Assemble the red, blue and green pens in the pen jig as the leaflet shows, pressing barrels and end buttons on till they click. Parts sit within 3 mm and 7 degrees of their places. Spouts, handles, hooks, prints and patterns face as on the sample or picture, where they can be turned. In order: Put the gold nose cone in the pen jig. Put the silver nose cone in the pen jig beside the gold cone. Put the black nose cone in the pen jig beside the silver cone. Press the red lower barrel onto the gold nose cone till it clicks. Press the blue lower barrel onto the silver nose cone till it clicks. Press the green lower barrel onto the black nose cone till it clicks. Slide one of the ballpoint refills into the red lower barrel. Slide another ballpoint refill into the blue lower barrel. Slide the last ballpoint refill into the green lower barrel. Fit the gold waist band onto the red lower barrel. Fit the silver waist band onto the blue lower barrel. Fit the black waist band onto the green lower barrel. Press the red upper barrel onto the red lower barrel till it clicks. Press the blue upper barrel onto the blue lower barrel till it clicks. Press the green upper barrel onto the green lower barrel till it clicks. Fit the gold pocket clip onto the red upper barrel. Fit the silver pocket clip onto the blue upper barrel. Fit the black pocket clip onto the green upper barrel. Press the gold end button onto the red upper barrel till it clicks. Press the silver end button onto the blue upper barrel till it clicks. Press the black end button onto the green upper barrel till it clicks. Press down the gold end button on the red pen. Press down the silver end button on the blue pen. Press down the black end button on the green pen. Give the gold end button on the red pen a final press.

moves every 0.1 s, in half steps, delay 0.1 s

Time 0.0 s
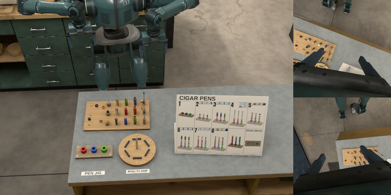C547 R414785605500600501599500516110e346743632 L505790591500600500599500517110e553746649

hold
R500496500 L500496500
R500482500e500482500 L500482500e500482500
R500464500e500464500 L500464500e500464500
R500452500e500454500 L500450500e500452500
R500446500e502452500 L500446500e498452500
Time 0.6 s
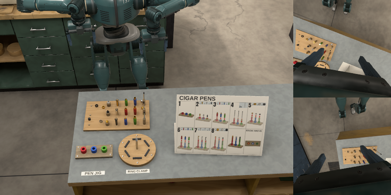C547 R414780605500600501599499516110e346739632 L505785591500600500599500517110e553742649

R500450500e502454500 L500450500e498454500
R500456500e500458500 L500458500e500458500
R500460500e500458500 L500460500e500458500
R500464500e500460500 L500462500e502460500
R500474500e498464500 L500472500e502464500
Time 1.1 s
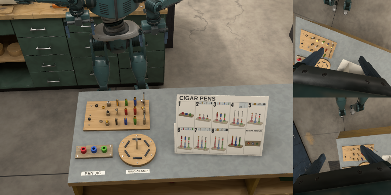C547 R414768605500600501599499516110e346727633 L505773591500600500599500517110e553730649

R500488500
hold
hold
hold
hold
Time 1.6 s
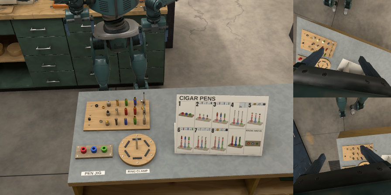C547 R414766605500600501599499516110e346723632 L505770591500600500599500517110e553726649

B500499502
B502497513
B506494531
B509490549
B511487560
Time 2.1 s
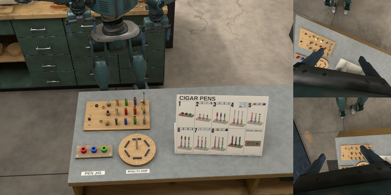C547 R418765602500600501598499522110e348723627 L509770593500600500597500522110e554726652

B511487563
B510488557
B508491544
B504495525
hold
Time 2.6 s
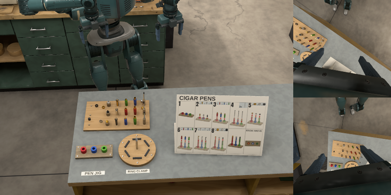C547 R434766591500600501591500540110e360723602 L525770601500600500591500541110e557726668

B500500501
B500499502
B501499505
B501498507
B502498508
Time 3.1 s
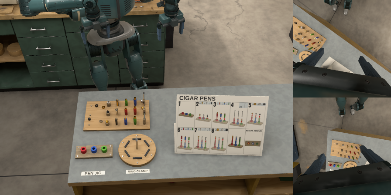C547 R435766591500600501591499542110e362723600 L526770602500600500591500542110e558726670

B502498510
B502498512
B502497513
B502497514
B503497515
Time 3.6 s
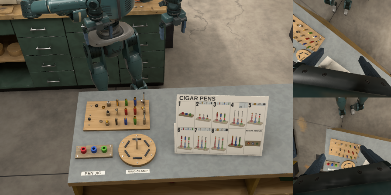C547 R439765589500600501589500545110e365723596 L529770604500600500589500546110e558726673

B503496516
B503496517
B503496517
B503496518
B503496518
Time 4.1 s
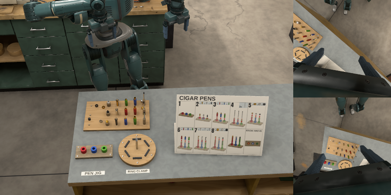C547 R444765587500600501586500551110e370723589 L534770607500600500586500551110e558726677

B503496518
B503496518
B503496518
B503497518
B503497517
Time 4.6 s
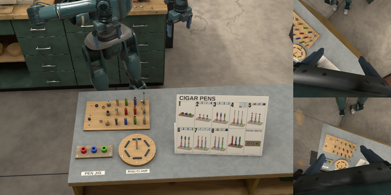C547 R450765585500600501583500556110e376723582 L538770611500600500582500557110e558726683

B503497516
B502496515
B502497514
B502497513
B502498512
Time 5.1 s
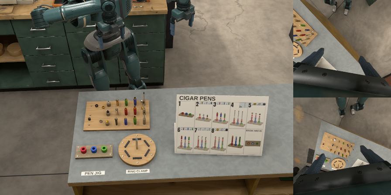C547 R455765584500600501579499561110e381723577 L542770615500600500579500561110e557726688

B502498510
B502498509
B501498507
B501499505
B501499503
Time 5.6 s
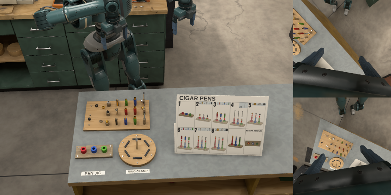C547 R458766583500600501577500563110e385723573 L544770617500600500577500564110e557726690

hold
hold
B500500501
hold
B500500502
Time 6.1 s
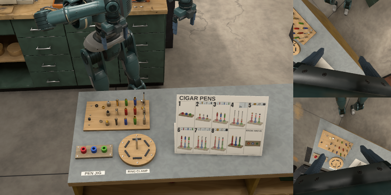C547 R459765583500600501577499564110e386723573 L544770617500600500577500564110e557726691

B500500503
B500499504
B501499504
B501499504
B501499504
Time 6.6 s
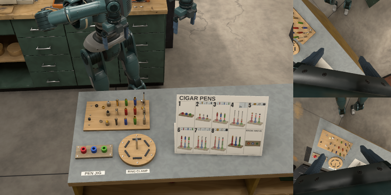C547 R460765583500600501576499565110e387723572 L545770618500600500576500565110e556726692

B501499505
B501499506
B501498507
B501498507
B501498507
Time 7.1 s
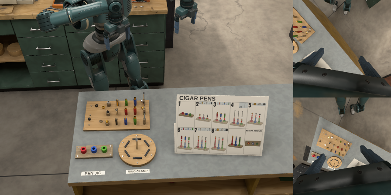C547 R462765583500600501575500566110e389723570 L546770619500600500575500567110e556726693

B501499507
B501499508
B502498509
B502498509
B502498509
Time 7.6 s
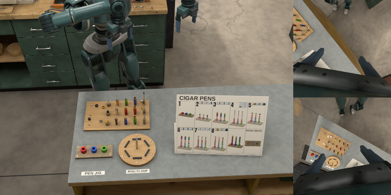C547 R465765582500600501573500568110e392723568 L548770621500600500573500569110e556726696

B501498509
B501498509
B501498509
B502498509
B502498509
